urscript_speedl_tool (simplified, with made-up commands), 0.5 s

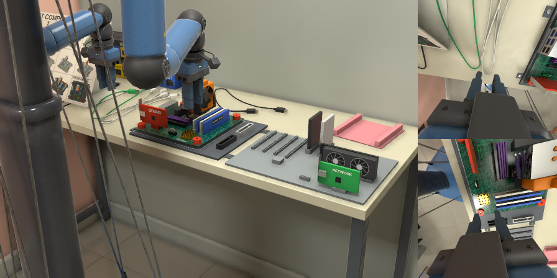R -58 540 1439, -1 100 0, 58 0 82, 33. L -340 554 1643, 0 100 0, 82 0 -58, 26. Base. Camera 1489, -1 42 91, 100 3 0

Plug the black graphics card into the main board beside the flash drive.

right: speedl(in_tool([-0.271, 0.021, 0.001, 0.00, 0.00, 0.00]), a=5)
right: rq_move(166)
left: speedl(in_tool([0.000, 0.000, 0.000, 0.00, 0.00, 0.00]), a=5)
left: rq_move(183)
set_base([0.000, 0.000, 0.000])
